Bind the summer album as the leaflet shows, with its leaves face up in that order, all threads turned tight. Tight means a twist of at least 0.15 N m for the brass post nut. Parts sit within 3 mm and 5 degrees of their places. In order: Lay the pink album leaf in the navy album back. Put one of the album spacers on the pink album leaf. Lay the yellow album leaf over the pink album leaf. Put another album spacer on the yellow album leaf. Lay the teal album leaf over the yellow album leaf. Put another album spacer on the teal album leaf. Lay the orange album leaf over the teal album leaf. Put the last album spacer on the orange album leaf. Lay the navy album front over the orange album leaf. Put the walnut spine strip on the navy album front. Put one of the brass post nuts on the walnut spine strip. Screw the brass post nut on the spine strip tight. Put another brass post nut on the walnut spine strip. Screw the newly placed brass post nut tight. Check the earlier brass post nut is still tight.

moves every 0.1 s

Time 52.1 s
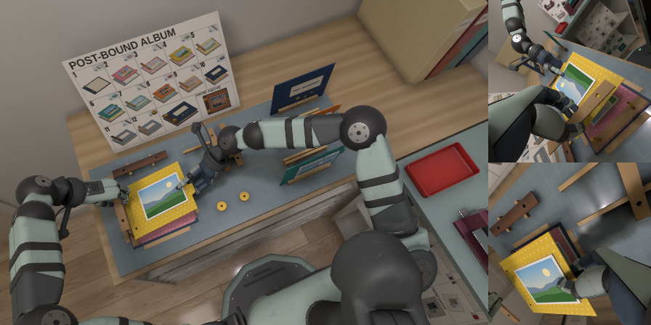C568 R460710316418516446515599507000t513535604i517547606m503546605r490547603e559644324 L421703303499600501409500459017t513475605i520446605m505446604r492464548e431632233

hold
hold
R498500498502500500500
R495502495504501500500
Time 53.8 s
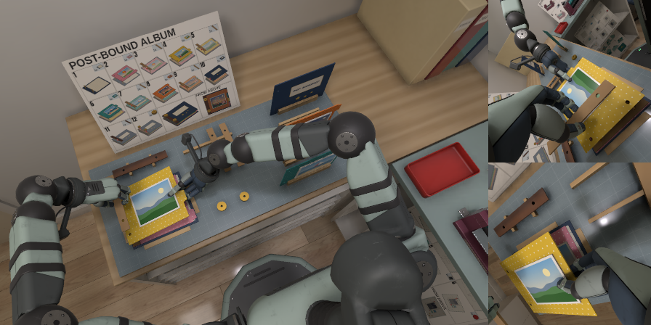C568 R454713312417524450516597520000t513535604i517547606m503546605r490547603e552642320 L421703303499600501409500459017t513475605i520446605m505446604r492464548e431632233

R502502499
R502502499
R501502499
R501503500
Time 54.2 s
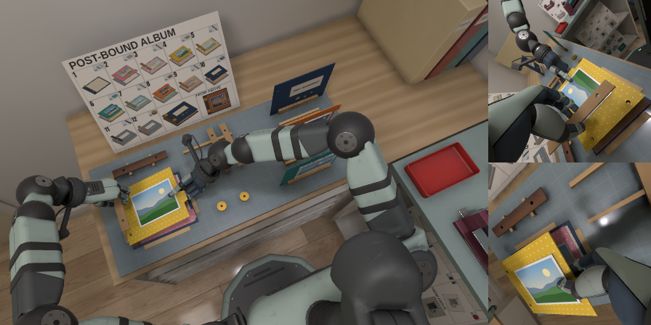C568 R454714312417524450516597520000t513535604i517547606m503546605r490547603e552642320 L421703303499600501409500459017t513475605i520446605m505446604r492464548e431632233

R501503500
R502503499
R502502499
hold
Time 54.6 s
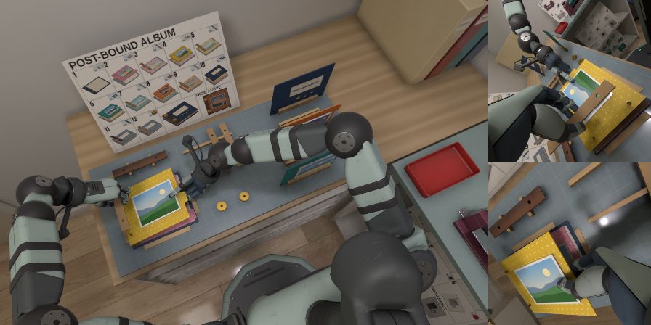C568 R454716312417524450516597520000t513535604i517547606m503546605r490547603e552643320 L421703303499600501409500459017t513475605i520446605m505446604r492464548e431632233

hold
R501503500 Lt501493498i499503499m500502500
R501506499501500499500
R501507499501500498500
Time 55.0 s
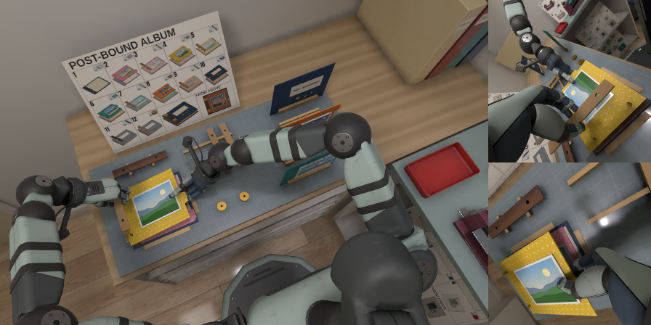C568 R454718312417525450517596521000t513535604i517547606m503546605r490547603e551644320 L421703303499600501409500459016t513474604i520446605m505445605r492464548e431632233

R500506499501500498500
R501504499501500498500
hold
hold
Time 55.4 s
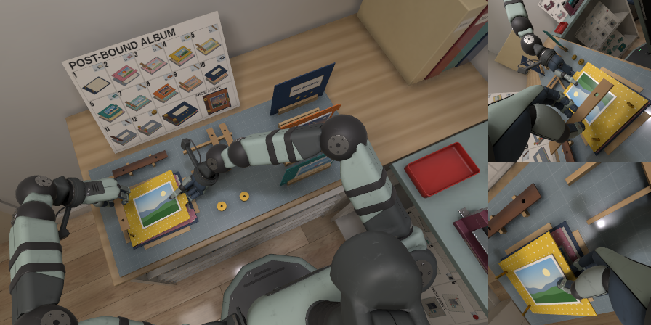C568 R454720312418528450519596522000t513535604i517547606m503546605r490547603e550644319 L421703303499600501409500459016t513474604i520445605m505445605r492464548e431632233

R502500500500502499500t501512495i500494498m500496498
R502502500500504496500t500504498i500498499m500499499
R503504500500506492500t500499500i500501500m500501500
R504505500501508489500r500501500
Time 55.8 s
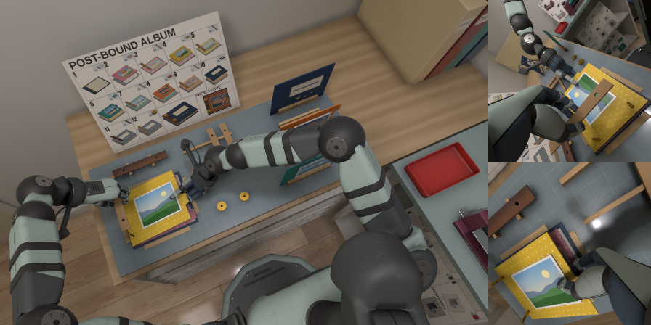C568 R454721312417533455527594521002t513533604i517548606m503547605r490547603e548643318 L421703303499600501409500459016t513474604i520445605m505445605r492464548e431632233

R506506501502508488500i500501500m500501500r500502500
R507506502502507487500t500499500i500501500m500501500r500502500
R508504503503504487500t500497500i500503500m500503500r500503500
R509502503504501489500t500493499i500506499m500507499r500506500
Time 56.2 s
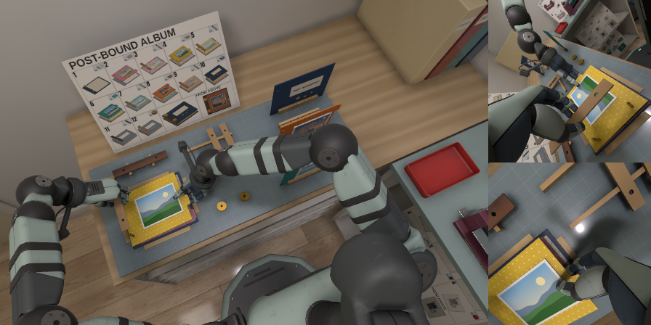C568 R457724314421551464546586520006t513531604i517550606m503549606r490550603e543641312 L421703303499600501409500459016t513474604i520445605m505445605r492464548e431632233

R510501503504500492500t500493500m500506500
R512500504503500495500i501503499m500504500 L502500499
R515496506501500499500m500502501r500501499 L502504497
R515492508499500503500 L501509495499500500500
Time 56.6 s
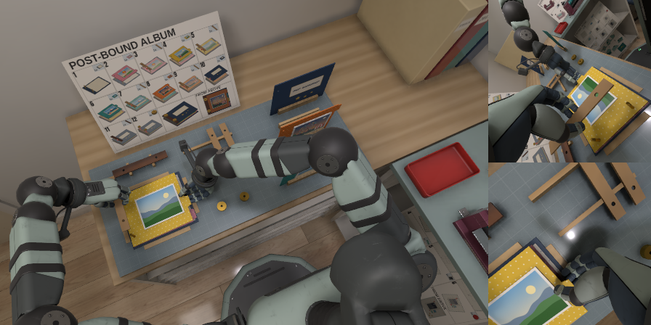C568 R462724316426558467553581524017t513525604i518554605m503554605r490555603e543638310 L421704302499600501409500459016t513474604i520445605m505445605r492464548e430632233

R512488509497500506500 L501515492
R509485509496500509500 L501519490
R505484509495500512500 L501519490499499500500
R503485508494500513500 L500518491
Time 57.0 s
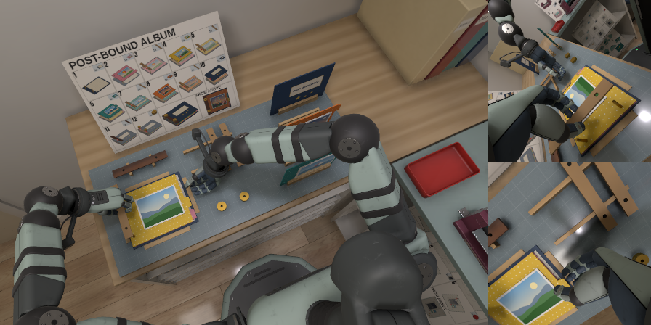C568 R465718320419546464542589519018t513524604i518554605m503555606r490555602e553637316 L421712299499600499409499458016t513474604i520445605m505445605r492464548e429634233

R501489506495500511500 L501516494
R501493504497500507500 L501512497
R501496501 L501507498
R501498499 L501503498
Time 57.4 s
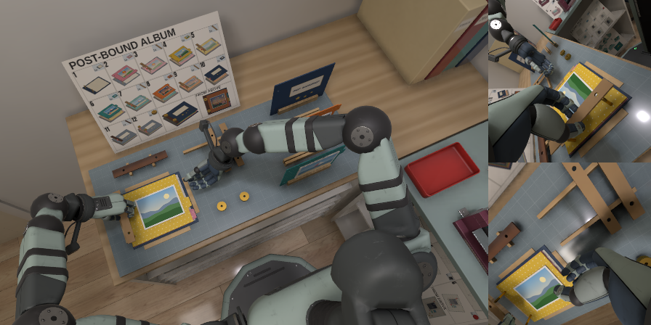C568 R465715322414535462532594514018t513524604i518554605m503555606r490555602e559639321 L421717297499600499409499458016t513474604i520445605m505445605r492464548e428635233

R501499499500500501500 L501501499
R501499499 Lt500494498m500504498
hold
hold
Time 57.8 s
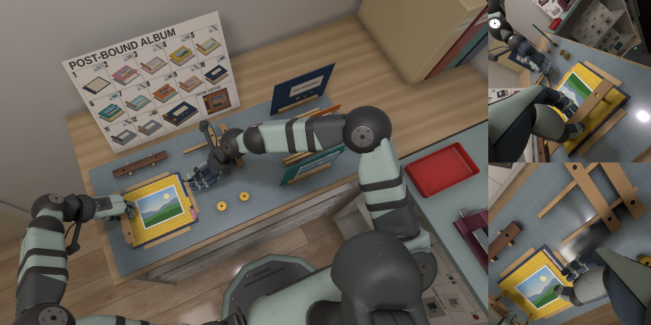C568 R465715322414534462531594514018t513524604i518554605m503555606r490555602e559639321 L420718297499600499409499458016t513474604i520445605m505446605r492464548e428636233

L502499499501500500500
L502501499502501500500m500502500
L501502499503501500500
L501503499503500500500
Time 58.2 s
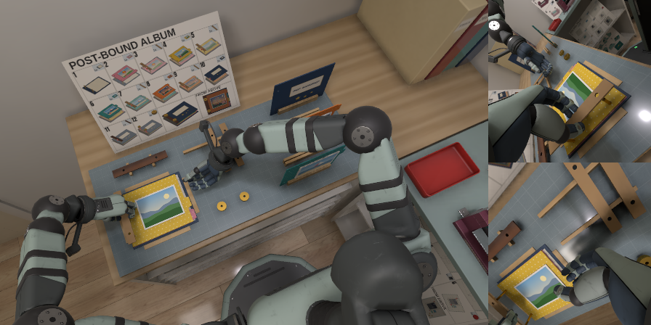C568 R465715322414534462531594514018t513524604i518554605m503555606r490555602e559639321 L421719297500600502409500459016t512474604i520446605m505445605r492464548e428636233

L501502499502500500500
L501501499
L501502499
L501503499
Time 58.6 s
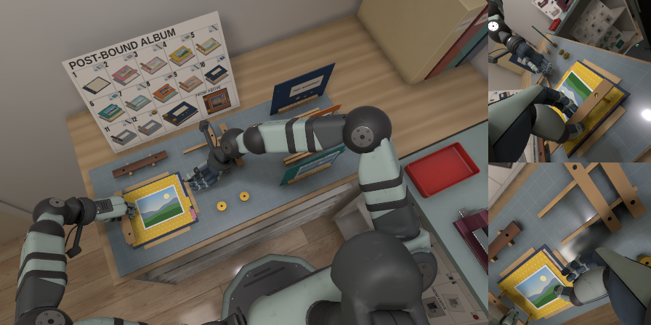C568 R465715322414534462531594514018t513524604i518554605m503555606r490555602e559639321 L421720297500600503409501459016t512474604i520446605m505445605r492464548e427637232

L501502499
L501501499
Lm500504499
hold
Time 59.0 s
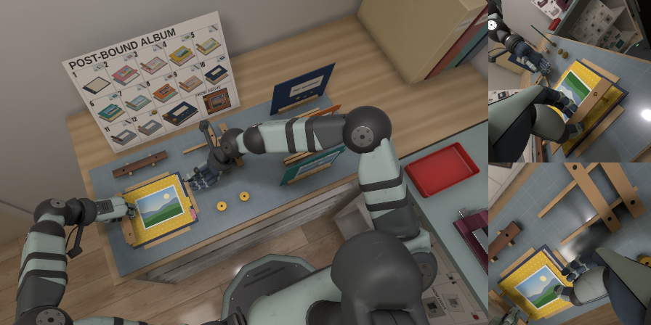C568 R465715322414534462531594514018t513524604i518554605m503555606r490555602e559639321 L420721297500600503409501459016t512474604i520445605m505445605r492464548e427637232

L502499500
hold
hold
L501499499
L501500499
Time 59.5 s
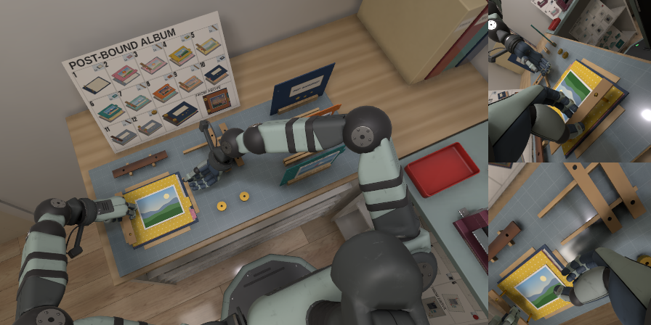C568 R465715322414534462531594514018t513524604i518554605m503555606r490555602e559639321 L421721297500600503409501459016t512474604i520446605m505445605r492464548e427637232

L501503499501500500500
L501506499502500500500e495507498
L501509499502499500500
L502509498502499499500
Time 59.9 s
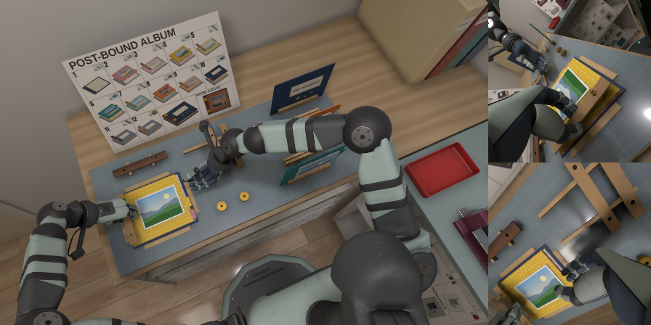C568 R465715322414534462531594514018t513524604i518554605m503555606r490555602e559639321 L420725297500600506409502458016t512474604i520446605m505445605r492464548e425639231

L502507499
L501504499501500500500
hold
hold
